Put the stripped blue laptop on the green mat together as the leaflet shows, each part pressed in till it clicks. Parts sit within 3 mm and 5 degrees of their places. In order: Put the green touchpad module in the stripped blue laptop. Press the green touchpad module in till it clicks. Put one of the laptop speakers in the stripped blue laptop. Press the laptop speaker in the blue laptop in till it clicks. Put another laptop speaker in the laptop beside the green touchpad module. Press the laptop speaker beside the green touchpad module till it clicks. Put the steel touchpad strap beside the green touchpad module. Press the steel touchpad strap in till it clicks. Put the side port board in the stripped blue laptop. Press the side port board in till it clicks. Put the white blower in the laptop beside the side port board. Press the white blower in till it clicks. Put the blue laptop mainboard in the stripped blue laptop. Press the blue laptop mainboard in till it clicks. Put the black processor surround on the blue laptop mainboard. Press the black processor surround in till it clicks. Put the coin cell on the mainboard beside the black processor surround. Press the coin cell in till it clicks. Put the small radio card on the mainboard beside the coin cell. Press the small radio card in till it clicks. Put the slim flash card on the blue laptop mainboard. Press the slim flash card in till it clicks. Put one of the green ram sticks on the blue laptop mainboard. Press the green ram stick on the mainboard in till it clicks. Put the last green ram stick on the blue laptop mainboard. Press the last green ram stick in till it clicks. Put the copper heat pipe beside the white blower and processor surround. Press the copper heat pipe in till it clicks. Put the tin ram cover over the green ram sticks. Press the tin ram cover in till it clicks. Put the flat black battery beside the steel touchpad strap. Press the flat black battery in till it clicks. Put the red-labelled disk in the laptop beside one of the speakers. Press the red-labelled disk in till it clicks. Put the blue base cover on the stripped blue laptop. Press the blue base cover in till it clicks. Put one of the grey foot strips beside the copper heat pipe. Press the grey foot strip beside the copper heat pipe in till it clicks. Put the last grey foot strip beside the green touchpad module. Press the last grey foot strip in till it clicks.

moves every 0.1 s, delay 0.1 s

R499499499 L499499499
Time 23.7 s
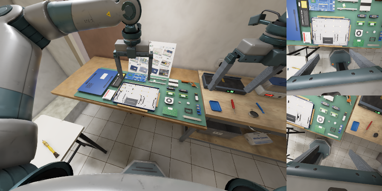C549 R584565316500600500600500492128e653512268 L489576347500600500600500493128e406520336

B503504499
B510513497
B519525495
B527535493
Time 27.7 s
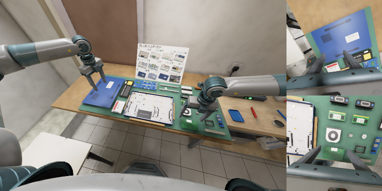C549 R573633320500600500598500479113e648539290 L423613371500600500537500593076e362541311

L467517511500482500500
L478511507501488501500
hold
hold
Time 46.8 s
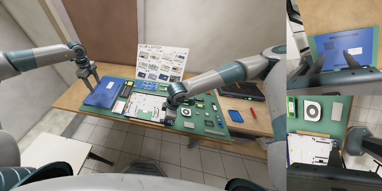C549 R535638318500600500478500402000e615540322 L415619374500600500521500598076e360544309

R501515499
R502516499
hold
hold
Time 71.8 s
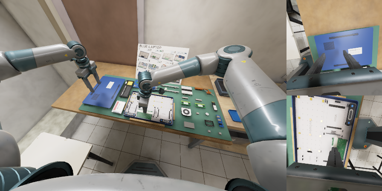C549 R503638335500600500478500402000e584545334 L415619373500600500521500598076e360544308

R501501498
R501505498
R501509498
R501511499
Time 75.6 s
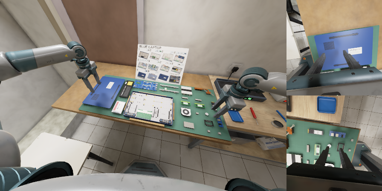C549 R611625324499600500478500402044e662542260 L415619374500600500521500598076e359544309

R539516495
R526520497
R513521498
R506519498
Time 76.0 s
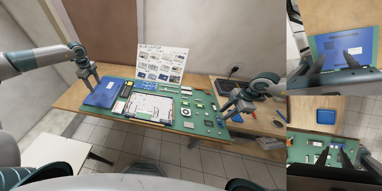C549 R623632323500600500478500402044e665546251 L414619374500600500521500598076e359544309

R501512499
R500506499
hold
hold
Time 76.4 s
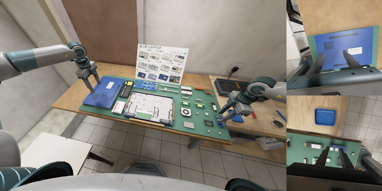C549 R624635323500600500478500402044e665547251 L415619374500600500521500598076e359544309

hold
hold
hold
R498499499
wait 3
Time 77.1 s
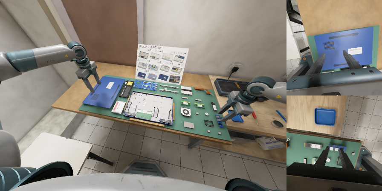C549 R624635323500600500478500402044e665547251 L415619374500600500521500598076e359544309

hold
R499506499
R500512499
R500516499
R500515499
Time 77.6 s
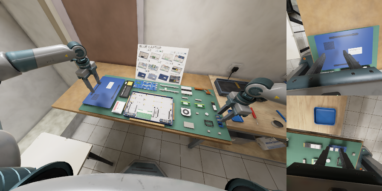C549 R624638323500600500478500402044e665547252 L415619374500600500521500598076e359544309

hold
R499504499
hold
R499500499500500500491
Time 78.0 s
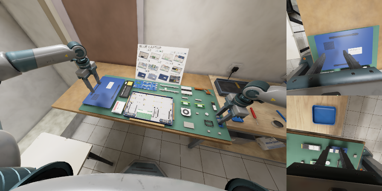C549 R623641323500600500478500402044e665548252 L415619374500600500521500598076e359544309

hold
R500497499
R500488499
R498476499500500500497
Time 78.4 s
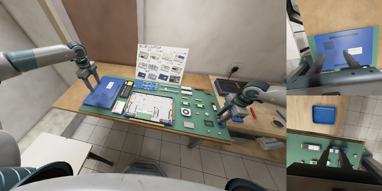C549 R624640323500600500478500402037e665548252 L414619374500600500521500598076e359544309

R490465502e498488504
R478461506
R462467512
R448477516
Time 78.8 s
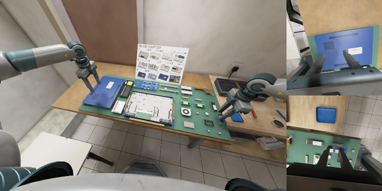C549 R619629324500600500478500402037e664545253 L414618374499600500521500598076e359544309

R439487519
R435494520
R433497521e472488564
R433499521e468490564
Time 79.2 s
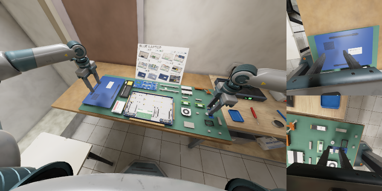C549 R601625331501600500478500402037e659540268 L415618374499600500521500598076e359544309

R433499521e463490564
R433499521e461493561
R433499521e456494560
R433499521e452496558
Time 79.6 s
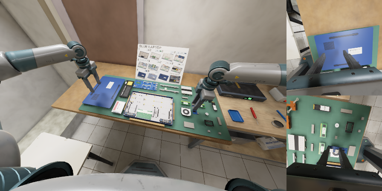C549 R576625339501600500478500402037e645537294 L415619374499600500521500598076e359544309

R433499520e451497554
R433499520e448497551
R433499521
R433499521
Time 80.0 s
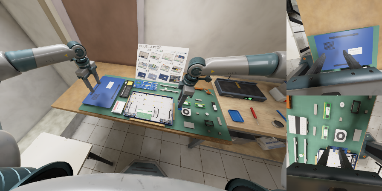C549 R555625346501600500478500402037e629535311 L415619373499600500521500598076e359544308

R433499521
R433499521
R434499521
R434499520e438503531
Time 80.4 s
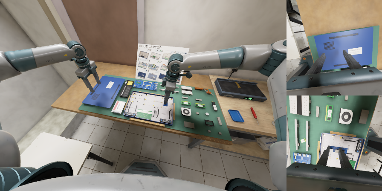C549 R533625353501600499478500402037e610536324 L415619373500600500521500598076e360544308

R434499520e438503527
R434499520e436504524
R434499521e434507521
R435499521e435508517
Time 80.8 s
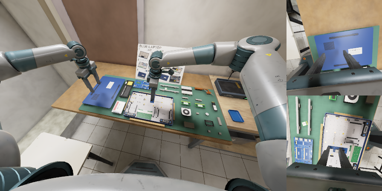C549 R512625360501600499478499402037e589537332 L415619373500600500521500598076e360544308

R435500521e433510514
R438501520e435509510
R443505518
R451510515
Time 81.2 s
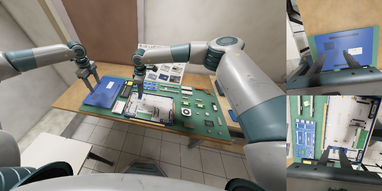C549 R491626367501600499478499402037e568539336 L415619373500600500521500598076e360544308

R464517511
R477522507
R489522503
R496520501
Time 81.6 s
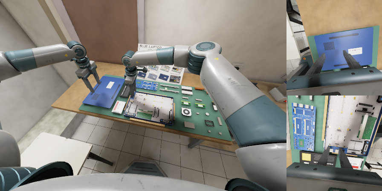C549 R482632370500600499478499402037e557545336 L415619373500600500521500598076e360544308

R499512499
R500506499
hold
hold
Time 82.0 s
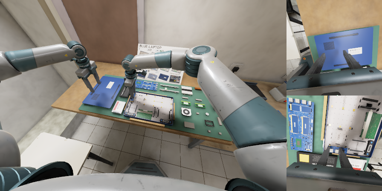C549 R481636370500600500478500402037e556547336 L415619373500600500521500598076e360544308

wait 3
R502499499
R503498498
hold
hold
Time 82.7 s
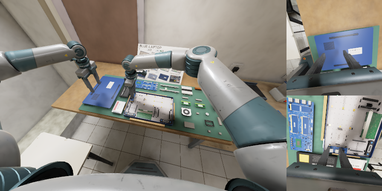C549 R481636370500600500478500402037e557547336 L415619373500600500521500598076e360544308

hold
R501499499
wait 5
R500502499
R499505499
R500507499
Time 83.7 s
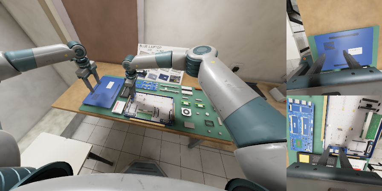C549 R481636370500600500478500402037e557547336 L415619373500600500521500598076e360544308

R500506499
R501505499
R501503499
hold
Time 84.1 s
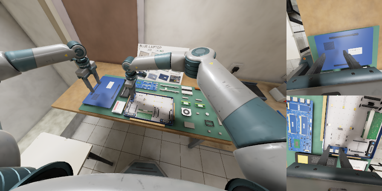C549 R481638370500600500478500402037e556549336 L415619373500600500521500598076e360544308

R501500499500501500504
hold
hold
R501495499
